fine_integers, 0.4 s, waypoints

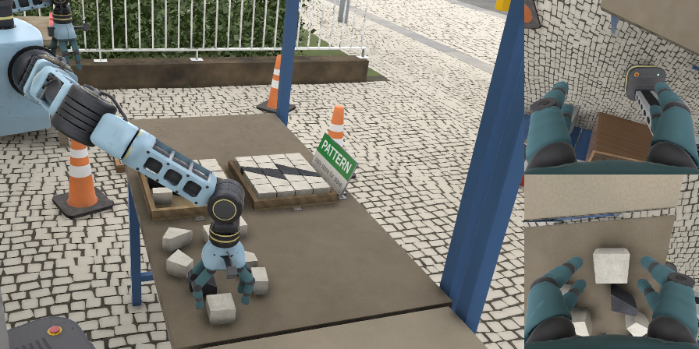R 227 -705 898, 0 0 -100, -91 40 0, 77, tips 19 -46 131, 19 47 131, -19 47 131, -19 -47 131. L 352 403 1090, 0 0 -100, 0 -100 0, 112, tips 19 66 131, 19 -66 131, -19 -66 131, -19 66 131. Base. Camera -347 -1484 1646, 58 69 -44, 78 -62 7
22708,-70494,89769,-17138,26328,75,7668,1899,-4613,13082,1857,4675,13136,-1857,4658,13118,-1857,-4665,13110,35221,40316,109043,31399,-9,15,11170,1855,6610,13105,1857,-6609,13104,-1857,-6609,13104,-1857,6613,13102,0,0,0

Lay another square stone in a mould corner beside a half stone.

22766,-70413,88077,-17025,26408,90,5303,1899,-3239,13083,1857,3540,13136,-1857,3414,13119,-1857,-3421,13111,35217,40343,109036,31394,-8,16,11170,1855,6610,13104,1857,-6609,13104,-1857,-6609,13104,-1857,6613,13102,6,4,0
